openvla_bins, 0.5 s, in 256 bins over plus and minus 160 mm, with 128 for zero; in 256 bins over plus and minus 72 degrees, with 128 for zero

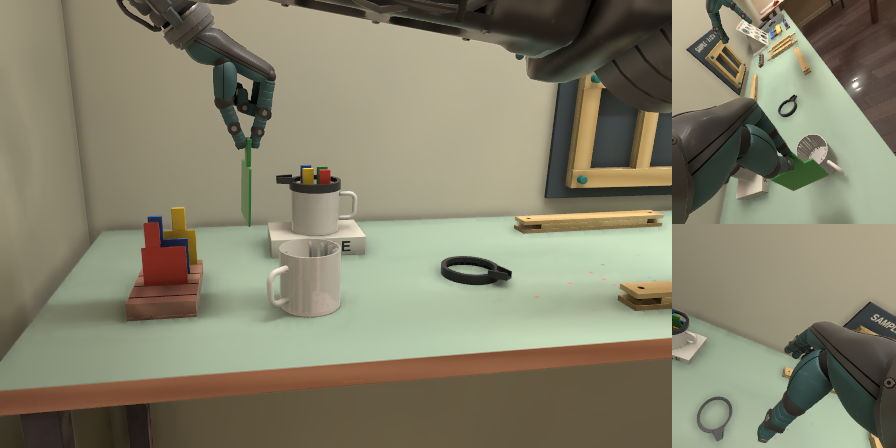R 300 -255 823, -13 95 29, -1 -30 95, 96, tips 15 -12 123, 21 106 124, 4 106 125, -13 107 122. L -113 -112 715, 1 96 29, -93 12 -34, 0, tips 15 -37 125, 16 -54 126, 6 -45 64, -11 -42 57. Base. Camera 338, 1 -96 -28

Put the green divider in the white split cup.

128 128 128 128 128 128 255 128 128 128 128 128 128 128 128 128 128 128 128 162 128 132 126 182 143 0 128 128 128 128 128 128 128 128 128 128 128 128 128 128 128
